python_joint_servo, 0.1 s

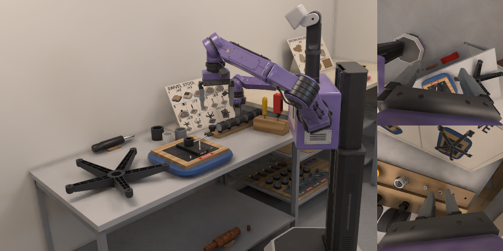R joints 147 108 36 87 38 111 -36, 369 -632 749, 0 0 -100, -23 -97 1, 26. L joints 159 53 50 88 3 -144 4, 440 344 1134, 0 0 -100, 98 17 0, 94. Torso joints 616. Base. Camera 353 1843 1600, 12 -93 -34, -99 -11 -6
right.servo_j([2.563, 1.883, 0.635, 1.522, 0.671, 1.944, -0.630])
right.gripper.move(0.026)
left.servo_j([2.779, 0.920, 0.866, 1.529, 0.056, -2.516, 0.075])
left.gripper.move(0.094)
torso.move(0.616)
base.move(0.000, 0.000, 0.000)

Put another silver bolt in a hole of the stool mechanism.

right.servo_j([2.565, 1.887, 0.630, 1.520, 0.674, 1.938, -0.629])
